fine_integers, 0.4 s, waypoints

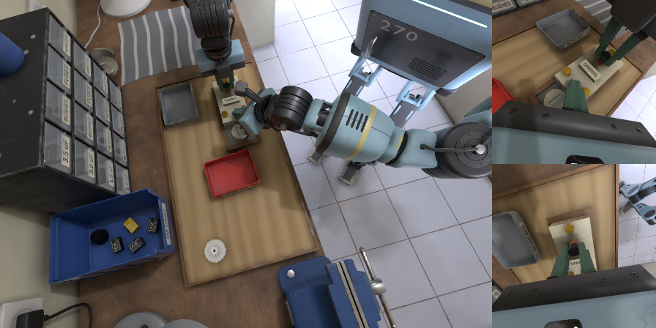R 434 -353 973, 1 0 -100, -79 61 -1, 19. L 483 -276 960, 5 -74 -67, -100 -4 -3, 0. Base. Camera 720 6 1532, -22 -28 -93, -61 79 -9
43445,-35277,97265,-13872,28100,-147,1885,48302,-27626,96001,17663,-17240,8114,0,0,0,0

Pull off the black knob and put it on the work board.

43653,-35298,97726,-13873,28107,-121,38,48468,-27433,94036,17980,-17437,7699,15,-10,-9,-2
